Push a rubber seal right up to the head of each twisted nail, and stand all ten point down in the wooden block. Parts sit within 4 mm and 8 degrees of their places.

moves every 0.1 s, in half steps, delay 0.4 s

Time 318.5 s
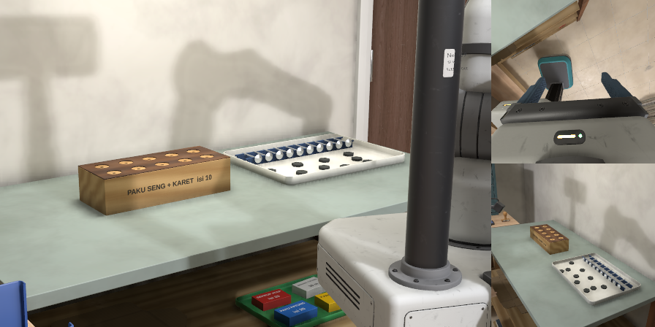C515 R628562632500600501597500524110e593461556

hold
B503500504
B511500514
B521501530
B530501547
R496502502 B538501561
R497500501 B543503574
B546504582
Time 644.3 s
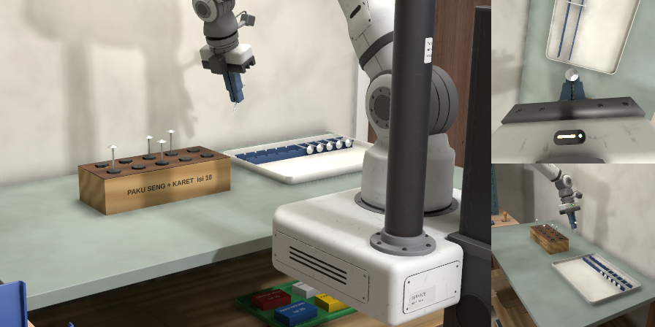C515 R493581698521592533583501444002e527477614

R466496473519468497500
R464496472519468499500
R462498472519470499500
R462496472519470497500
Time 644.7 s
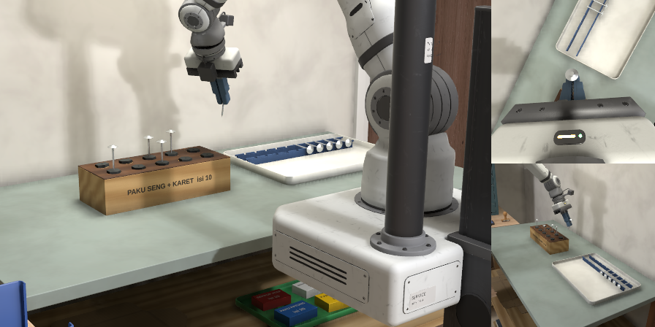C515 R485581692518586548594500465002e525474607

R462502470517470496500
R466510471515472498500
R476536480510480500500
R488564491
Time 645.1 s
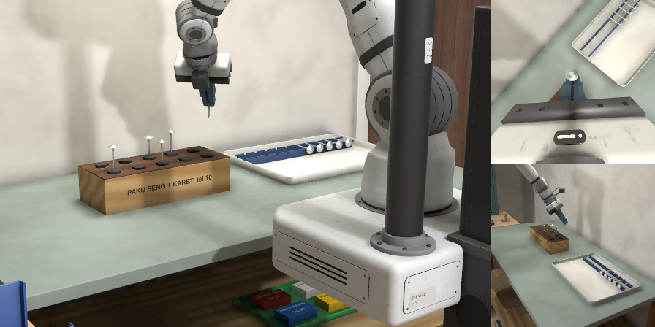C515 R477580686506577563599502488002e524472601

R495566497
R498548500
R500524498
hold
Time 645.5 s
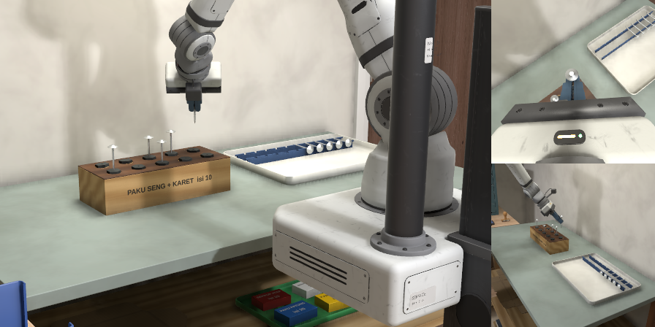C515 R471585681496571571600501505002e520474602

R500502500
hold
hold
R500500502500500498500
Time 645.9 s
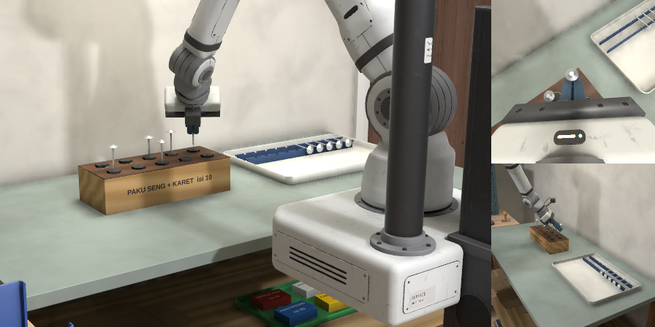C515 R471594680496571571600501505002e516478604

R500502502502500499500
R500508502
R500512500
R500512500
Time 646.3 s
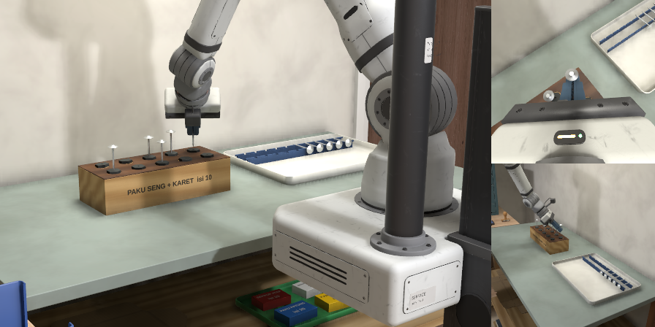C515 R471595680496571570600501505002e516478604

R500512500
R501514502498500500500
R501514502
R501516502496500499500
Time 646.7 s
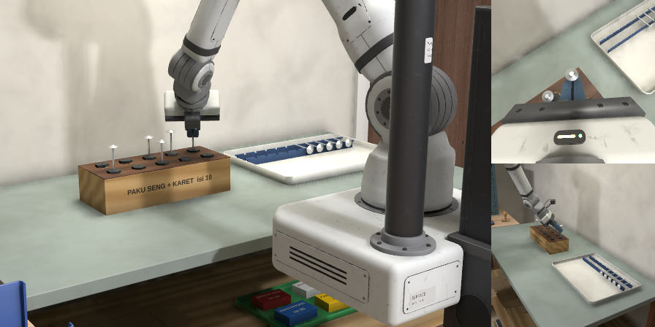C515 R470597681496570571600500505002e514479605

hold
hold
hold
hold
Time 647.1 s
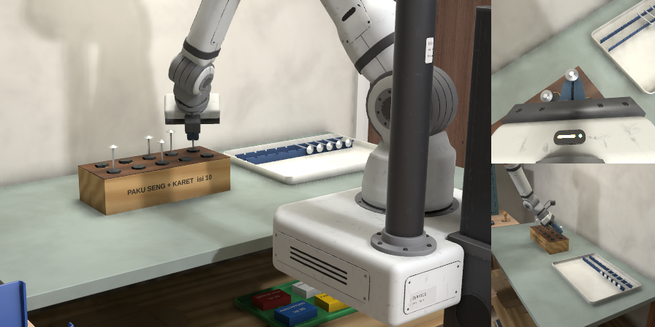C515 R471597681496570571600500505002e514480606

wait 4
R500510500498500500500
R500504500500500500500
R500500500
R500498500
hold
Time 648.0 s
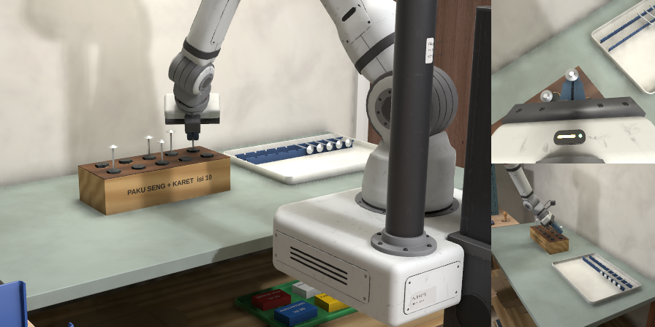C515 R470597681496570571600500505002e514480606

hold
hold
hold
hold
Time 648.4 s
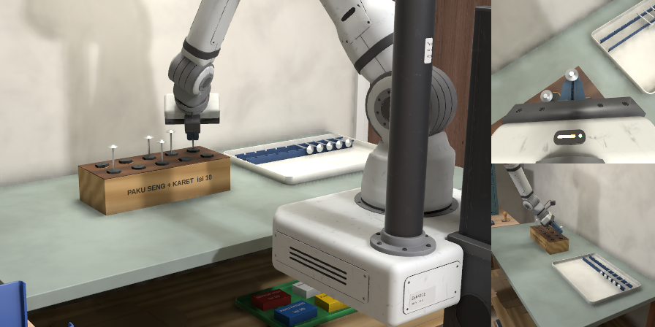C515 R470597681496570571600500505002e514480606

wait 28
R497500495
R494500492
R493500494
hold
R495498497
R495496497
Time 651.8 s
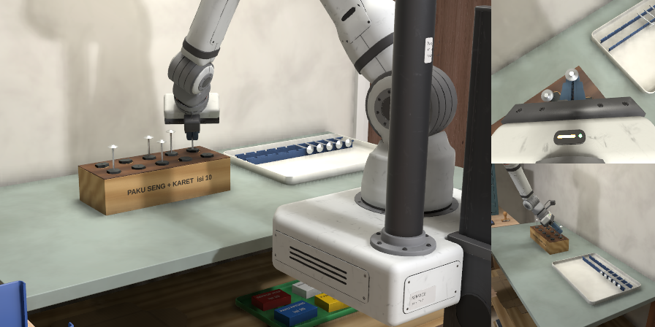C515 R470597680496570571600500505002e514480605

hold
R497498497
R502500500
R505502503
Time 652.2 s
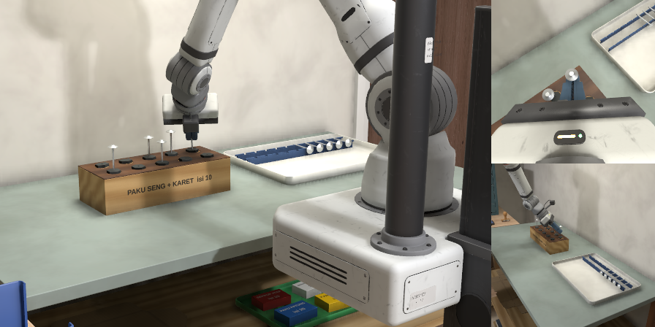C515 R470597680497570571600499505002e513480605

R507500504
R505500503
hold
hold
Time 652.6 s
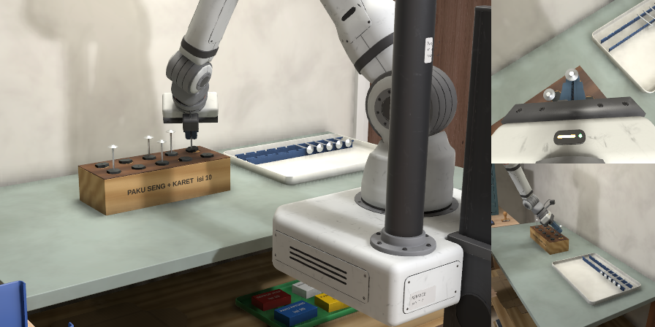C515 R470597680496570571600500505002e514479605

hold
R500486500
R503476497
R512474484
R520480470
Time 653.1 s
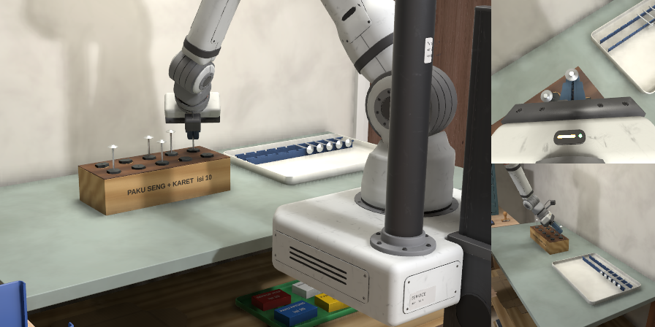C515 R471597681496570571600500505002e514479605

R530490456
R535500449
R528510464
R513516483
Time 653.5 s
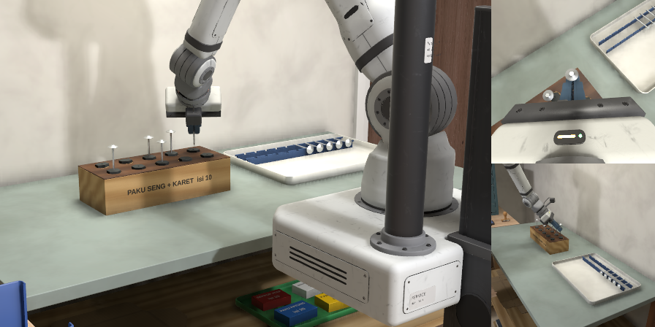C515 R472593679496570571600500505002e518475602

R503512495
R500504498
hold
hold
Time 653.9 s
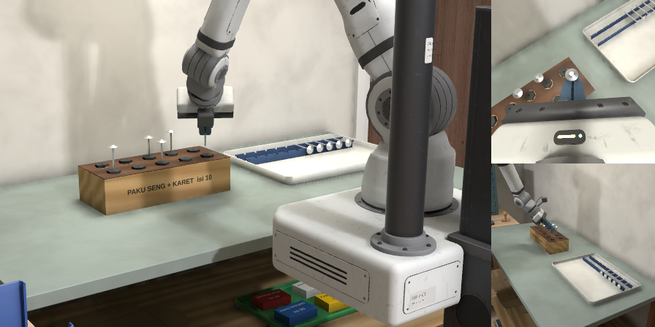C515 R478593670496570571600500505002e520473599

R499502504
R501506504500500502500
R501510502
R500514500
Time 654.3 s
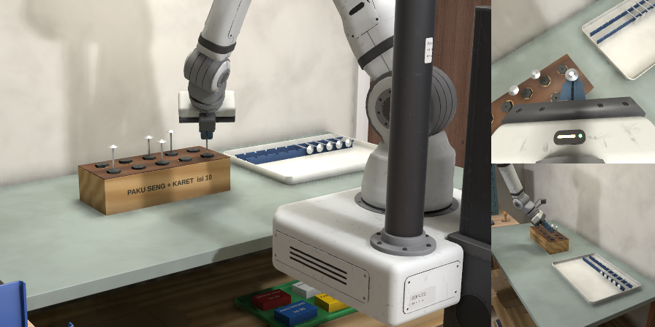C515 R478594670496570571600500505002e519473599

R498514500
R498512500
R500512500498500500500
R500516502
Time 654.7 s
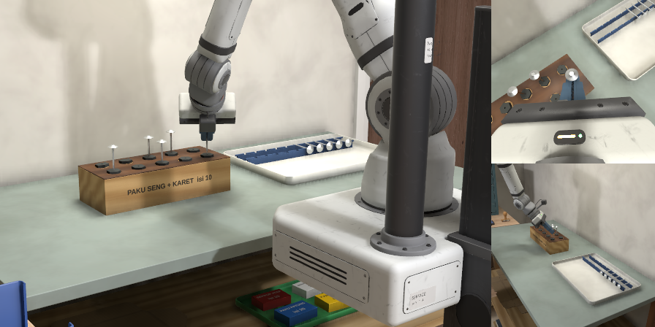C515 R478596670495570571600501505002e518475600

R500516502496500499500
hold
hold
hold
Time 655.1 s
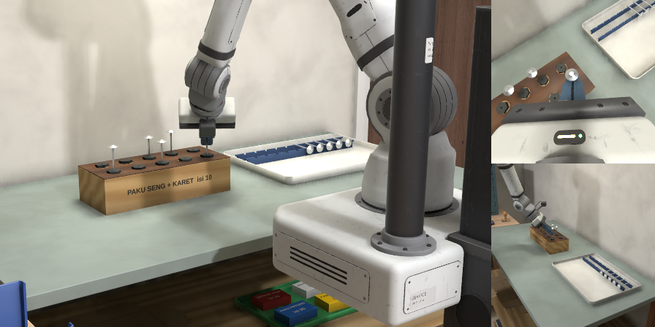C515 R478598670496570571600501505002e517475601

hold
hold
hold
hold
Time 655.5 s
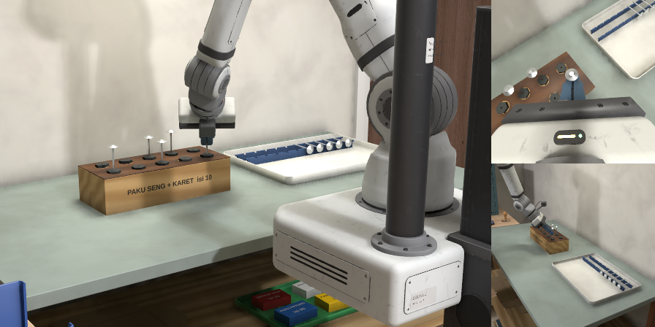C515 R478598670496570571600501505002e517475601

hold
R500510502498500500500
R500504500
R500502500
R500500500500500500500
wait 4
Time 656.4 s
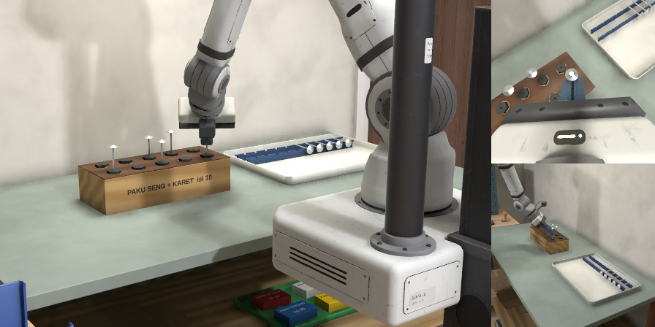C515 R478597670496571571600501505002e517475600

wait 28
R505500503
R509500506
R507500504
R505500503
R505498503
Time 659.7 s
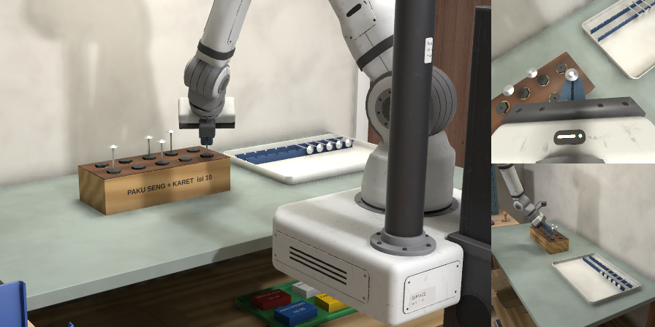C515 R478597670496570571600500505002e518475601

R505496503
hold
hold
R500500500
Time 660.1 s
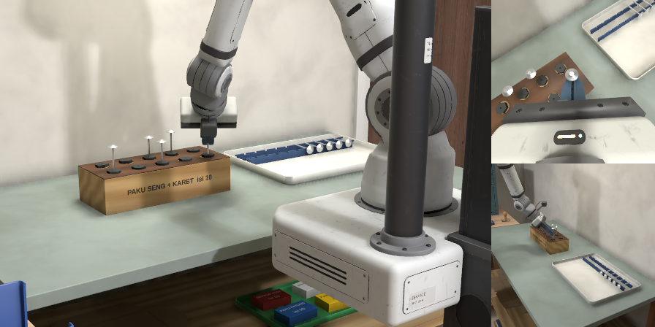C515 R479597670495571571600501506002e518475601

R497500497
R495500497500500500500
R495500497
hold
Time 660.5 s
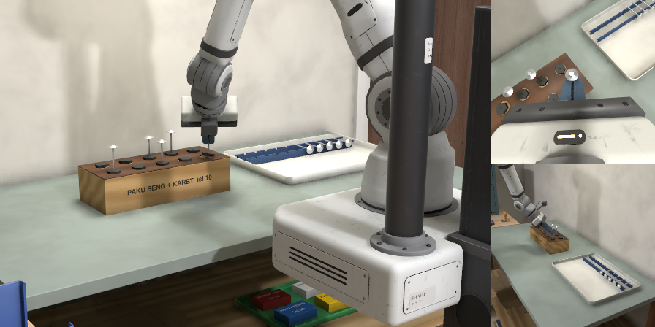C515 R479597670496571571600501505002e518475601

hold
hold
R500488500
R499476498
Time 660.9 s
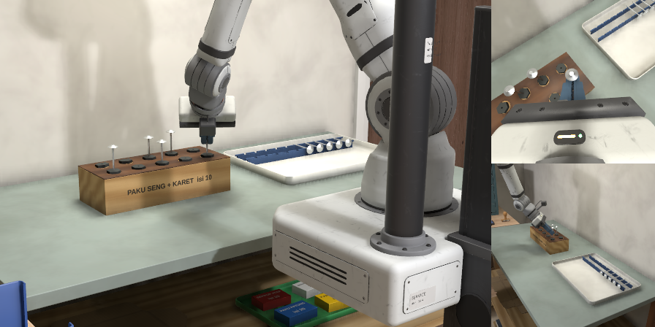C515 R478597670496571571600501505002e518475600

R486474488
R472480481
R456490470
R449500465
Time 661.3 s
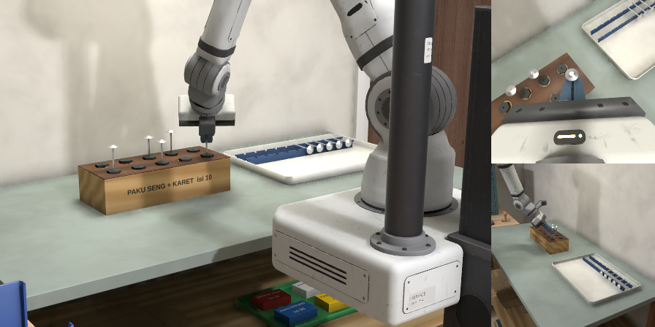C515 R478595670496571571600501505002e519474599

R461510474
R481516487
hold
R500502500
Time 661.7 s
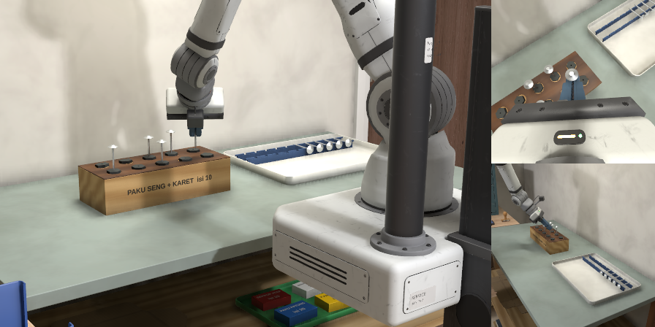C515 R470592664496571571600501505002e517474595

R500500500
hold
hold
hold
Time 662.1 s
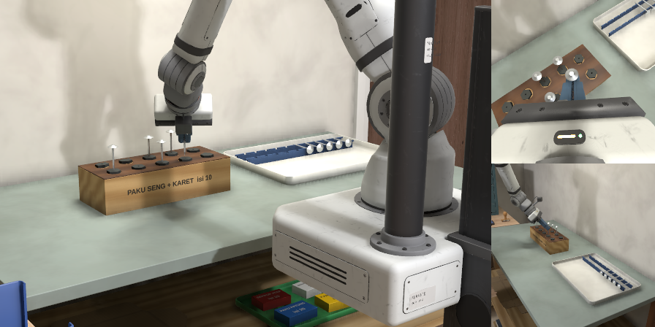C515 R467594662496571571600501505002e514475595

R502500499
R502504499
R502508500
R500512500
R500514500
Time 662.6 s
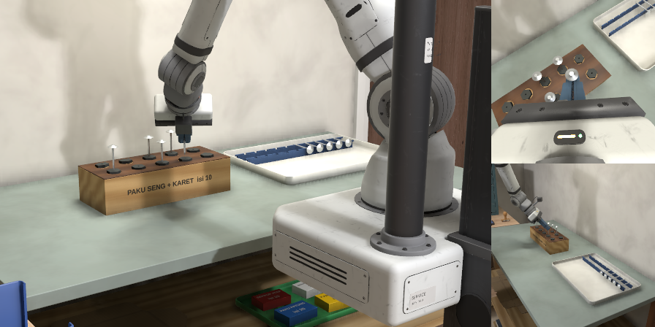C515 R467594662496571571600501505002e514475595

R500514500
R500514502
R500514502498500500500
hold
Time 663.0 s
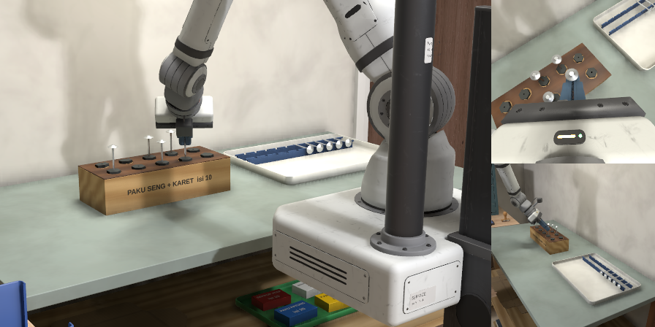C515 R467596662496571571600501505002e512476596

hold
hold
hold
hold
